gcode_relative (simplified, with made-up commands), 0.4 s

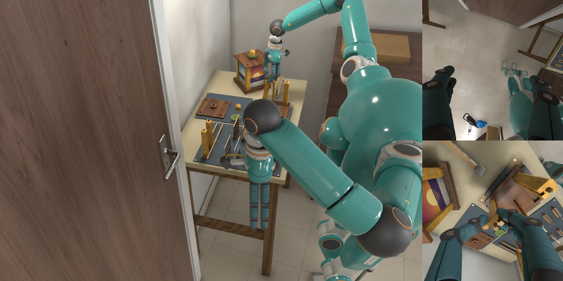R 321 -579 146, 13 10 -99, -50 87 2, 14, tips 0 -16 144, 12 14 146, -12 15 146. L 398 351 417, 0 -1 -100, 0 -100 1, 126, tips 0 75 145, 12 -74 147, -12 -74 147. Base. Camera 430 936 1111, 9 -74 -66, -100 -7 -5

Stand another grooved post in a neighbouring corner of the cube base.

T1 G91 G1 X15.1 Y9.5 Z-7.2 A-3.5 B5.9 C-0.1 S0.4
